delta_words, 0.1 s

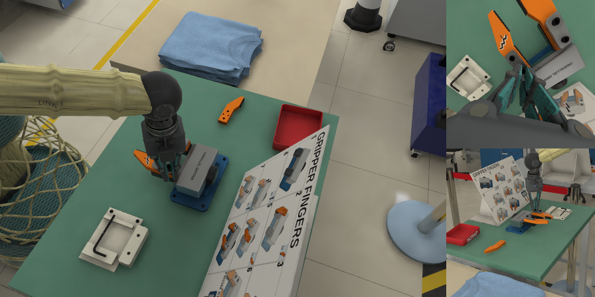R -109 686 441, -1 100 -1, 97 1 24, 8. Camera 787, 2 81 59, 100 -2 0

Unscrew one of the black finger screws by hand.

R right 7 away 3 ccw 28 close 8
